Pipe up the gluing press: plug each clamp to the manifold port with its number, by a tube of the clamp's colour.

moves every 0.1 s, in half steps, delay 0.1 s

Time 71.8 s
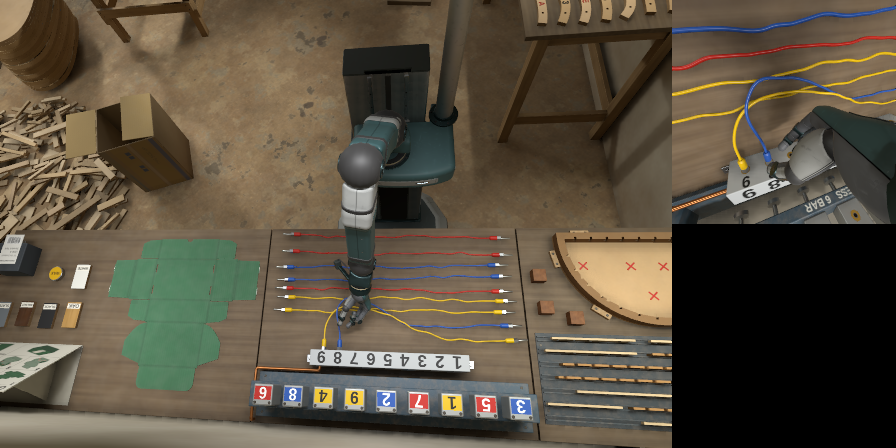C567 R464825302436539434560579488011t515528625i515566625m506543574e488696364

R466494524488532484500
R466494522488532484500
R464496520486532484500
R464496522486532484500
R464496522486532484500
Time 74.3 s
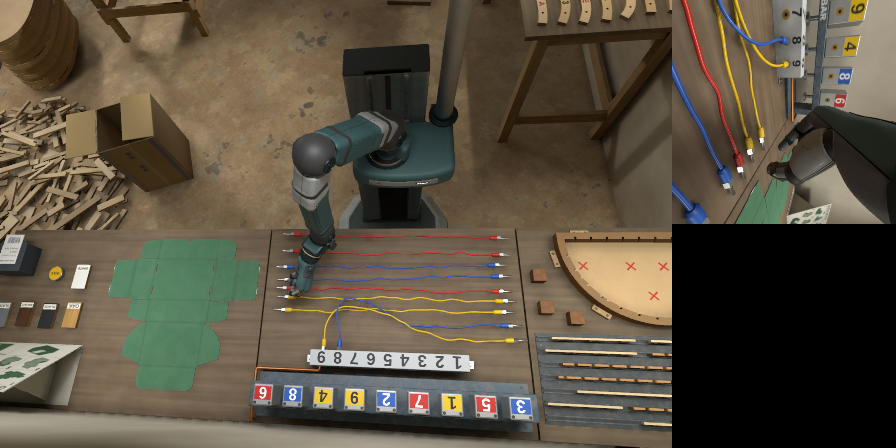C567 R420829331430571495504496400012t515528625i515566625m506544574e460703372

R486532510496508498500
R490522506498504498500
R496510502498502500500
hold
hold
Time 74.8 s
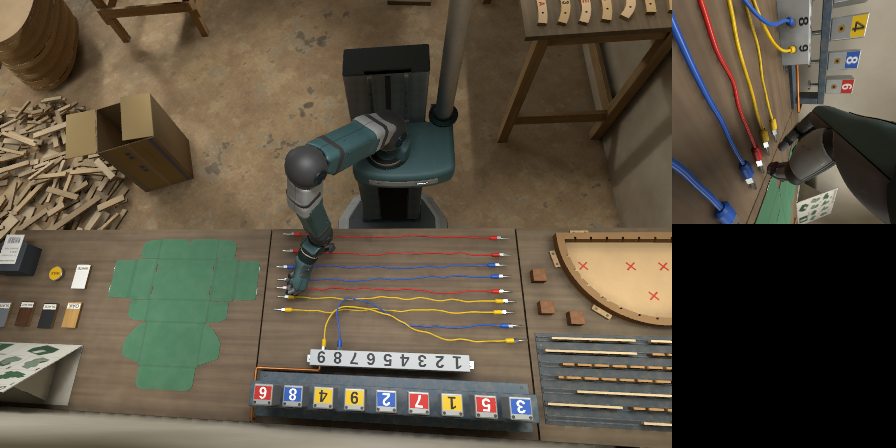C567 R417835333431572496498493400012t515528625i515566625m506544574e457708371

R500500502
hold
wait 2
R500516500500500498500
R498530498500502496500
R498538498500502496500
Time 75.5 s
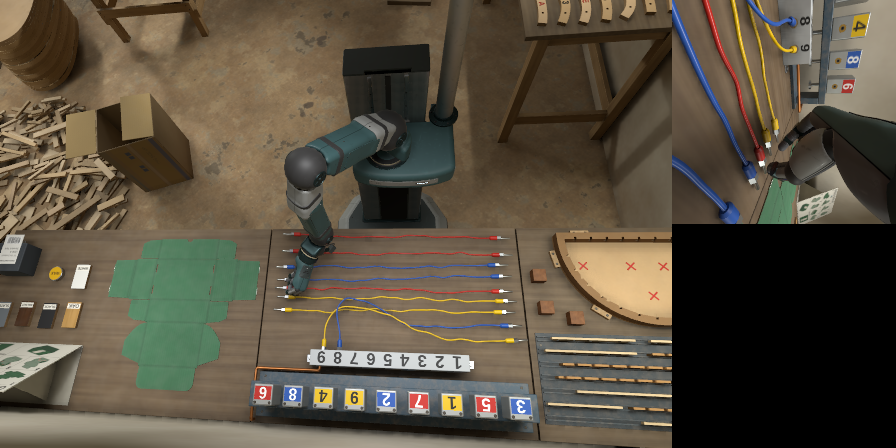C567 R417838333432573496498493400012t515528625i515566625m506544574e456711369

R498534500
R500528502
R500522500
hold
Rt503499500
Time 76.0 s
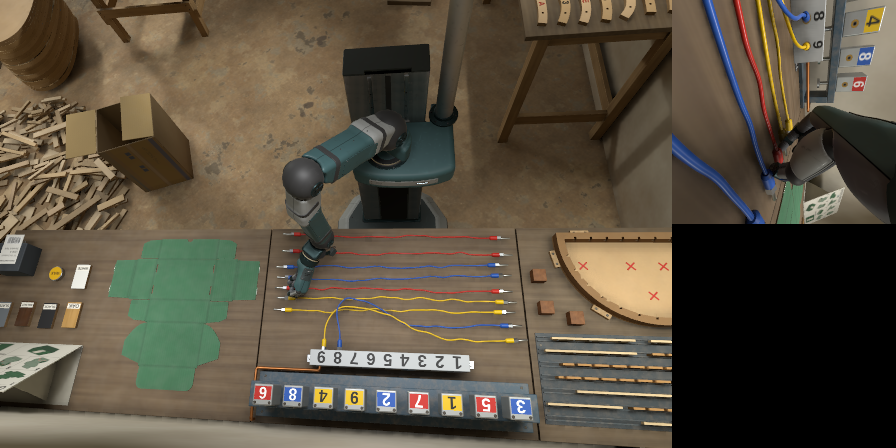C567 R417843333432573497497493400010t511529624i515565625m506544574e453716367

Rt505499500
hold
Rt506498501
Rt507498501
R502508498t505504500i501495499m500500499
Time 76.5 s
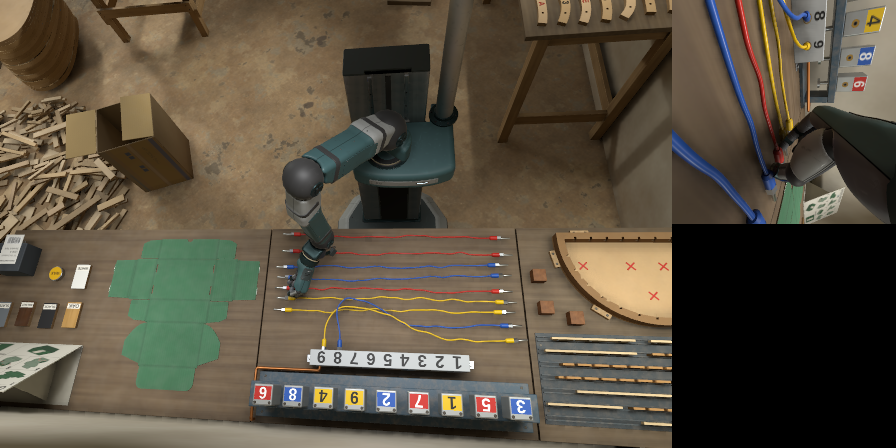C567 R417843333432573497497493400010t512529624i515565625m506544574e453716367

R502514498t505511498i502488497m500500497
R502520498t505519495i503482494
R502522498t505519494i503481493m500500497
Ri503483494m500500497
R502520502504500496500m500500497
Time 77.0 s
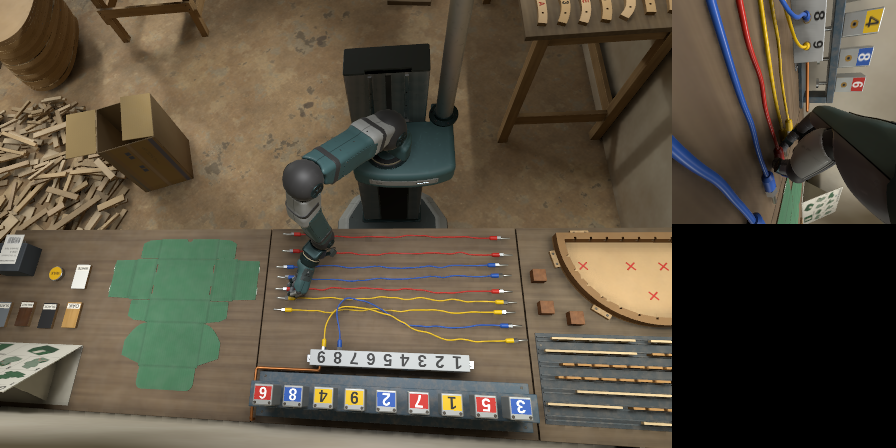C567 R417844333431572495497491400001t512537622i516561624m506544570e453717367

Rm500500497
Ri503483494m500500497
R502518504
R506504502508496498500t505514495m500500497
R510484498512492500500
R516458494518486506500m500500497
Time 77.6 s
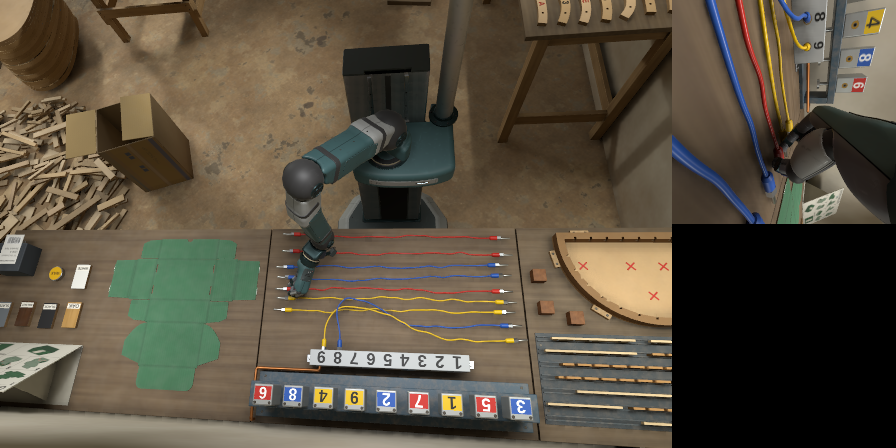C567 R418843332432573497500495400001t514536622i516560624m506544565e454715367

R518436490520480510500t503512496i502487496m500501498
R526438488522476510500t501506498i501493498m500501498
R530448484522474512500t501504499i501495499
R534462482522472512500
R534472482522470512500t501506499i501494499
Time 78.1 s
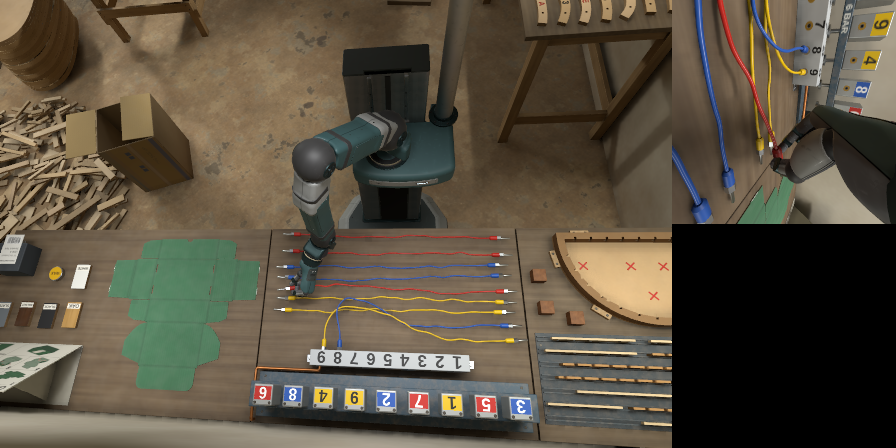C567 R424829329425566494520514403003t514535623i516560624m506545563e465700372

R536482484522470512500
R536486484522470512500
R536488482522470512500t501507498i501492498
R536488482520470512500
R538490482518468512500
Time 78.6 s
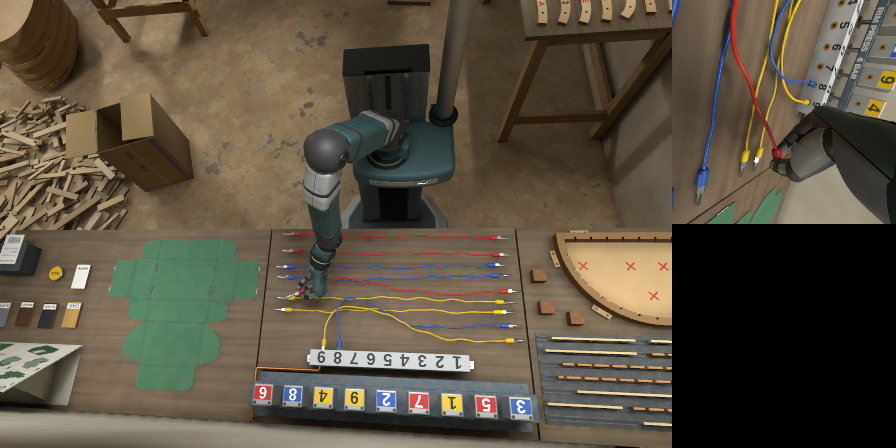C567 R433825324421559486541535416002t514535623i516560625m506545563e472695373

R538490484518468512500
R538490482518468512500t500508498
R540492482518468512500
R542494482516468512500
R542496480516466512500
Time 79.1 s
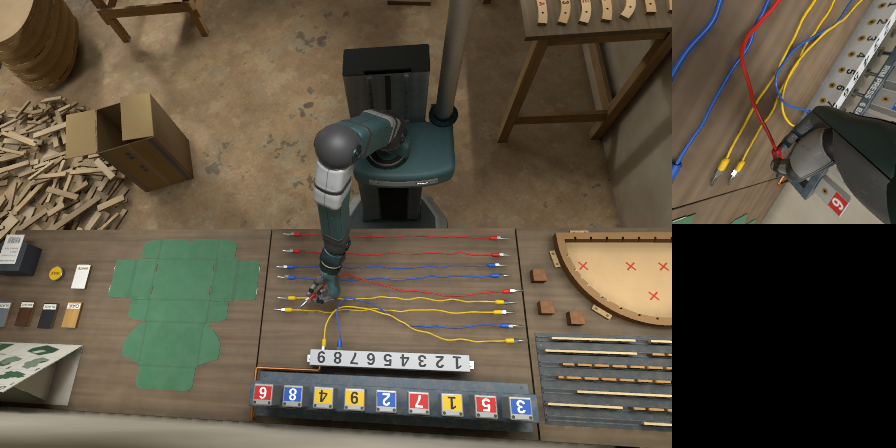C567 R442822320420553472557553437002t513535624i516560625m506545563e479692373

R544498480516466512500
R546500478516466512500t501509497i501490497
R550502476514466512500t502508498i501492498
R554506474512466510500t502509497i501491497
R558510472512466510500t502511496i502489496
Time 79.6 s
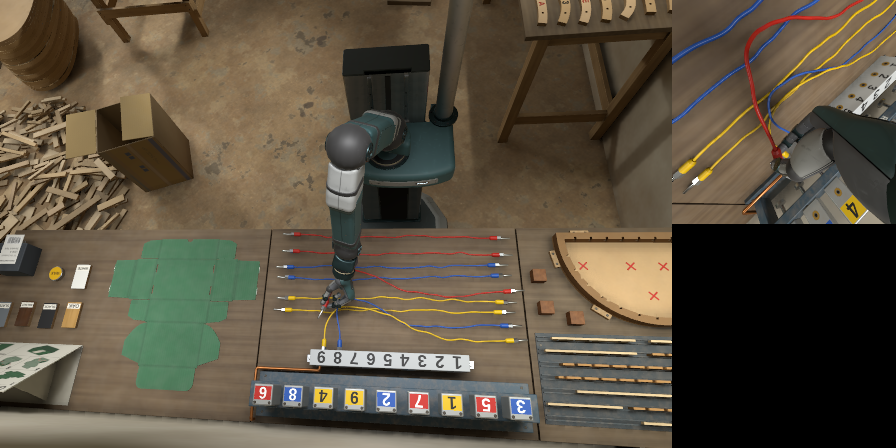C567 R455822313425549456565567464002t513535624i516560625m506545562e485691371

R562514470512464510500t502513495i502486495
R564520468512464510500t502515495i502485495
R562524466510466510500t502517494i502483494
R556532462508470508500t503519493i503481493
R546538460506476506500
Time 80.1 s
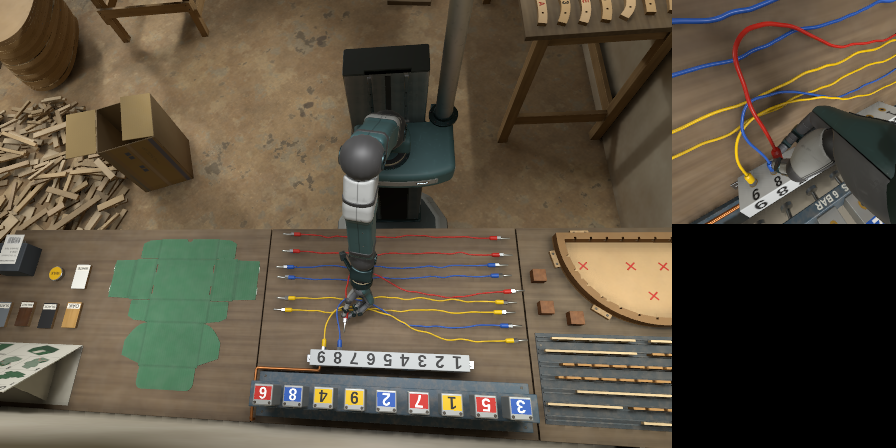C567 R470828304437548439566575491001t512536623i516559625m506545562e491696364

R530542462504484504500t504519493
R516540468502490502500t504516494i503484494
R506532476t503514495i502486495
R502522484t503512496i502488496
R502510490t502508498i501492498
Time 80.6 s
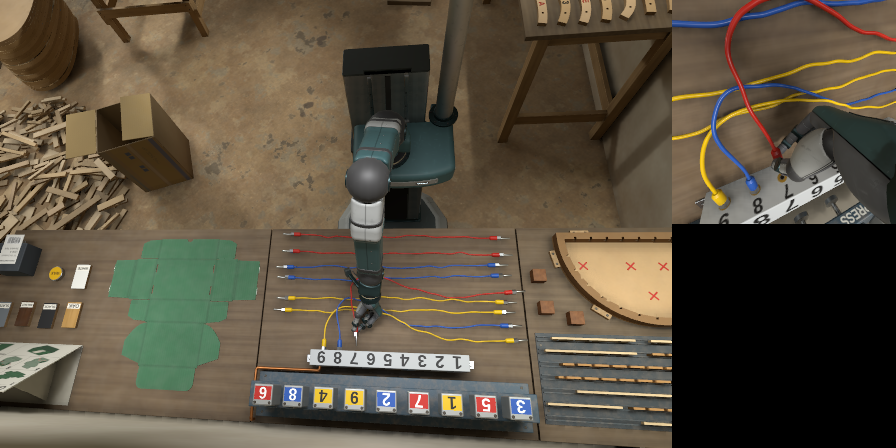C567 R474837297441548435564577498001t512536623i516559625m506545562e493704357

hold
R500500500
hold
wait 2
R496500498t503511497i502489496
R492500496500502500500t503512496
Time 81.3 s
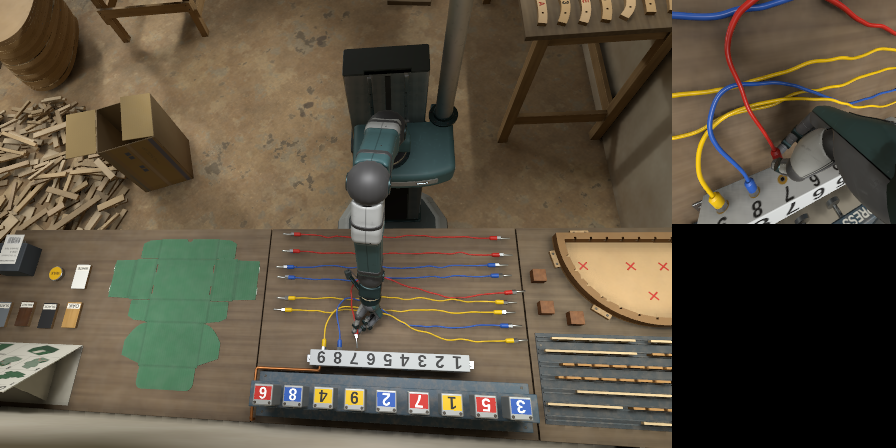C567 R474837296441548435564576497001t512536624i516559626m506545562e493705356

R492502496t502513496i502487496
R494502496
R496500494
R498500492
R502502490
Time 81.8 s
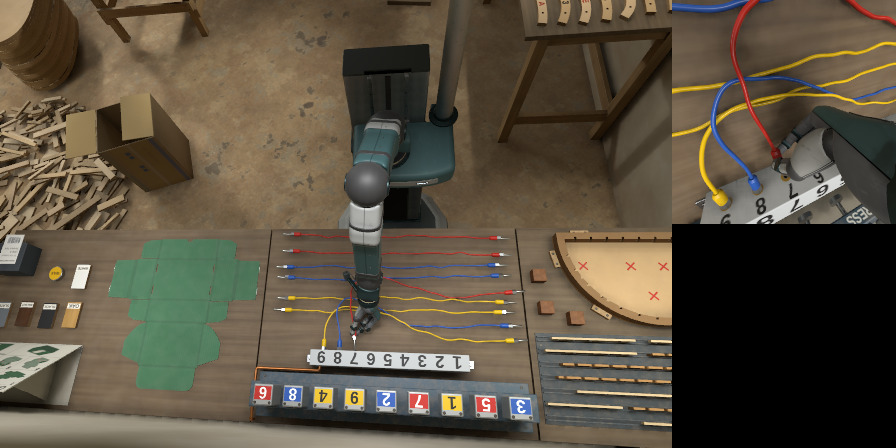C567 R472837295440548436564576497001t512536624i516559626m506545562e492705356

R504502492
R500498494
R498494496
R500494494
R506498494500498500500
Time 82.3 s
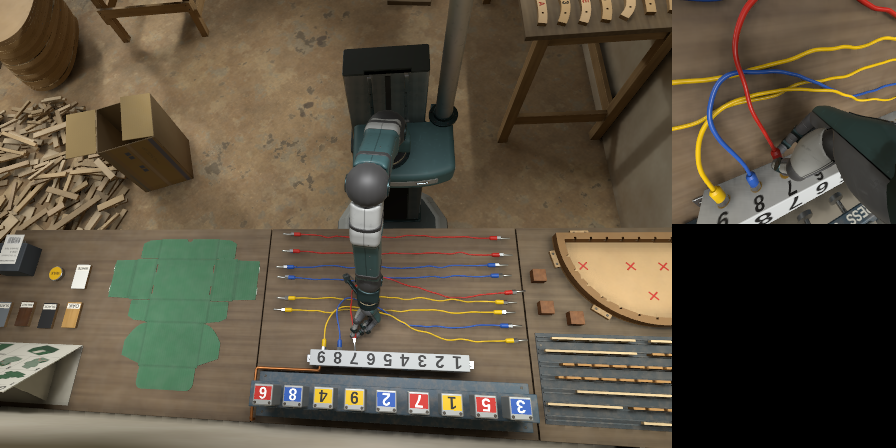C567 R472837293440548436564576497001t512536624i516559626m506545562e492706356

R506500494
R504498494
R502498492
R500498490
R500498488
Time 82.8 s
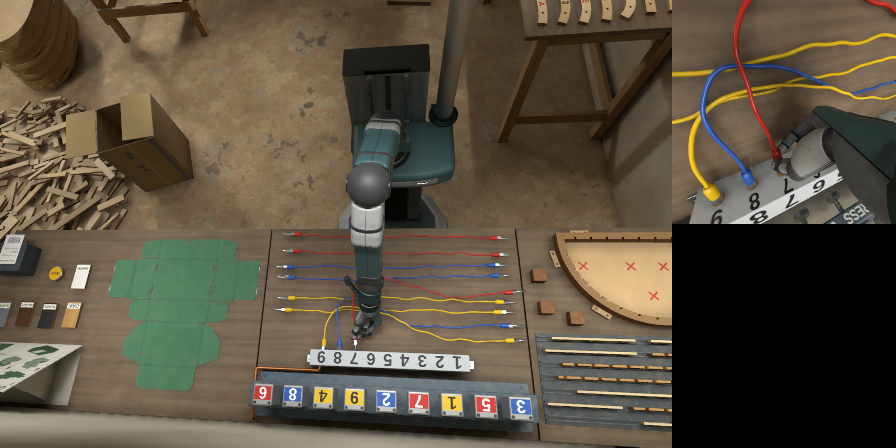C567 R473837291441548435565576498001t512536624i516559626m506545562e493706355

R498498486
R498498486t503516495i503485494
R498498486t503517494i503483493
R498498484t502520492i503480491
R498498482t502522491i503478490
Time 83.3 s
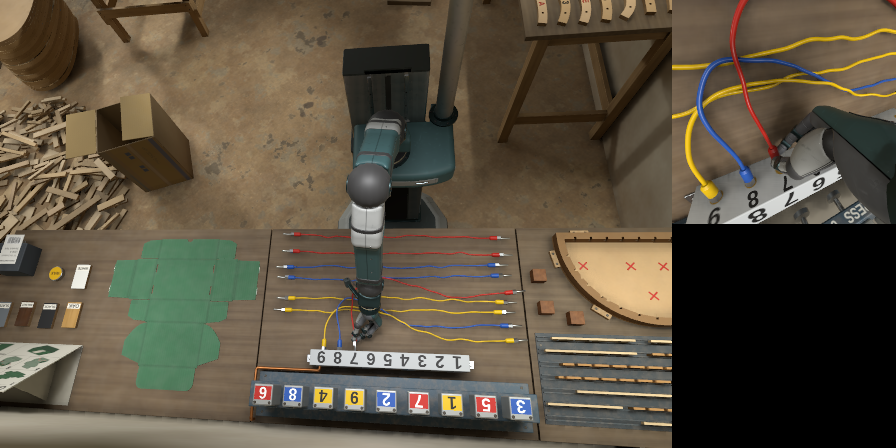C567 R473836290441548436565576498000t515538623i516557625m506545562e493706355

Rt502525489i505476488
R498500486t502526488i505475488
R496502492t502525489
R498500494
hold
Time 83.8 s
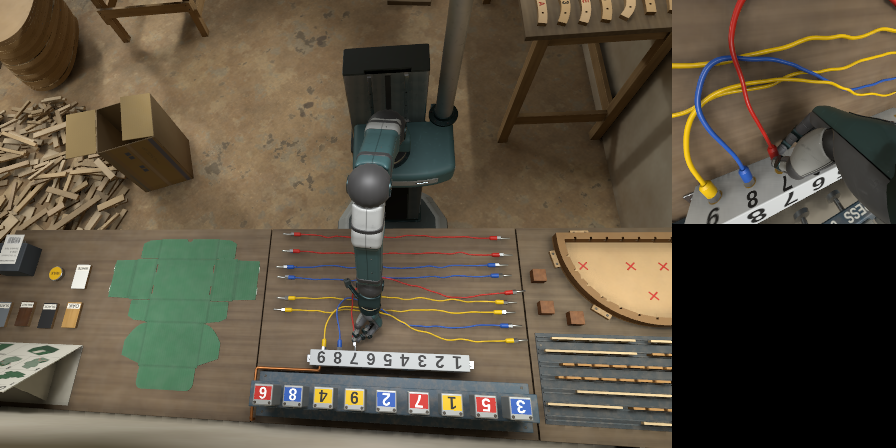C567 R474836290441548435565576498000t514538623i516557625m506545562e493706355

R498500492
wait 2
R498500496t501513495i502487495
R500500498500500500500t500501500i500499500
R500500498t500498500i500502500
Rt500496500i499504500
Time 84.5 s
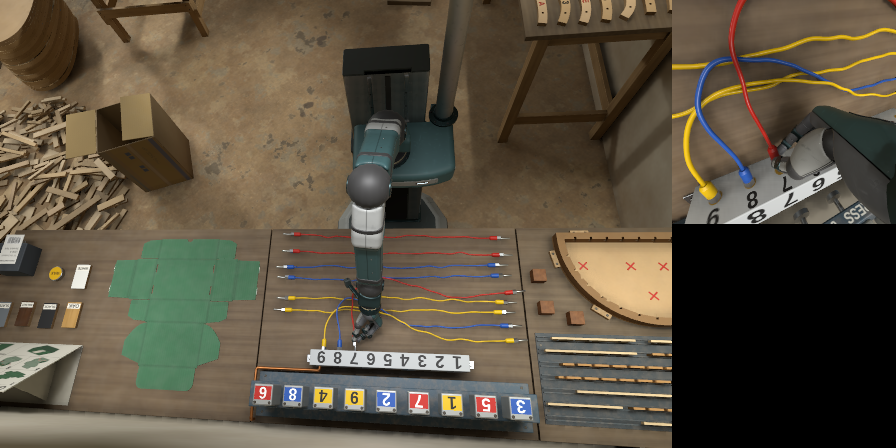C567 R474837290441548435565576498000t513537624i516559625m506545563e493706355

Rt501491500i500507500m500500502
R498502500t501490500i499509500m500497504
R498506506t502493500i500505500m500499507
R496512510i500501500m500500504
R498510508498500500500t501500501m500500503
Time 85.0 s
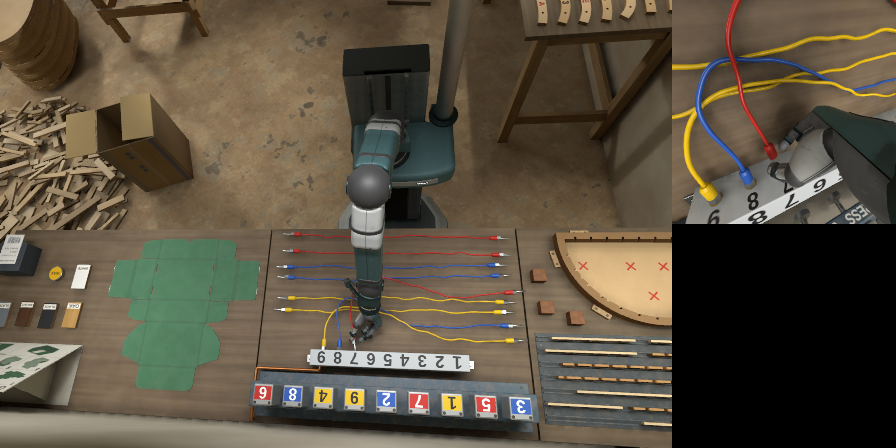C567 R473838290441548435565576498013t515527624i515567625m506543568e493707355

Rm500501504
hold
Rm500501503
Rm500500502
Rm500500502
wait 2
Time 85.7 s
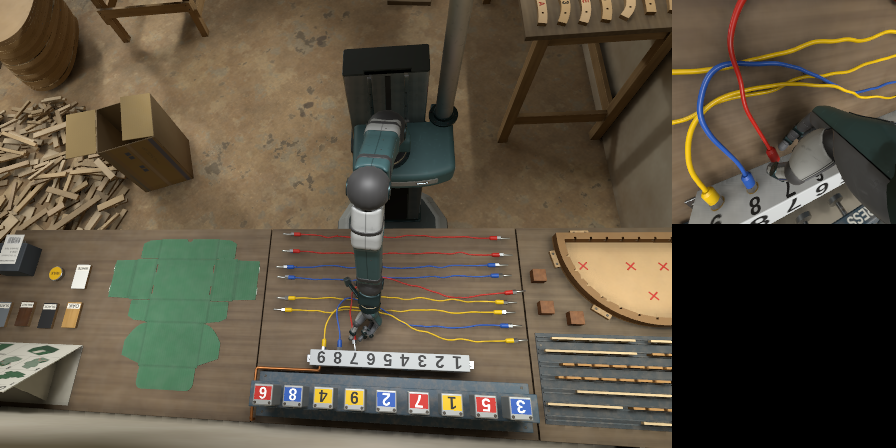C567 R473838291441548435564576497012t515527625i516566625m506544574e492707354

R492504502500500500500
R486508504500500502500
R488508504
hold
hold
hold
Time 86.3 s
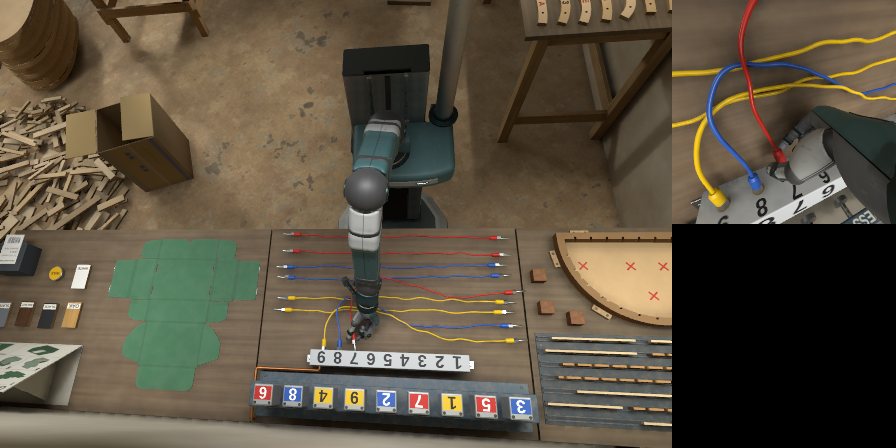C567 R471839291440547435564577497012t515527625i516566625m506544574e491708354

hold
R502498500t500506500i500496500
hold
Ri500496500
Rt500505500i500496500
Rt500505500i500496500
Rt500503500i500495500
